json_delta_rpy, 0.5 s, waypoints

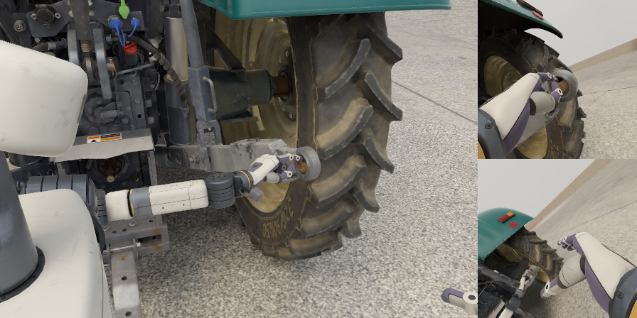R 554 -99 1290, -9 98 -17, 99 11 11, 96, tips 15 -12 123, 21 106 124, 4 106 125, -13 107 122, -28 104 102. L 594 532 1031, 78 13 -62, -51 -44 -74, 0, tips 33 -78 94, 29 -110 121, 5 -41 64, -10 -38 59, -22 -37 55. Camera 182 -324 1625, 26 83 -49, 96 -30 0

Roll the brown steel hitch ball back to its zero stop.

{"right": {"position": {"x": 0.1, "y": -0.1, "z": 0.0}}, "left": {"position": {"x": 2.2, "y": 3.8, "z": -27.7}, "rotation": {"roll": 0.1, "pitch": -0.1, "yaw": 0.1}, "thumb": {"thumb_x": 0.1, "thumb_y": 0.1, "thumb_z": 0.4}, "index": {"index_x": -0.1, "index_y": 0.0, "index_z": 0.1}, "middle": {"middle_x": 0.1, "middle_y": 0.4, "middle_z": 0.8}, "ring": {"ring_x": 0.6, "ring_y": -0.4, "ring_z": 0.1}, "little": {"little_x": 0.2, "little_y": -0.1, "little_z": 0.0}}}
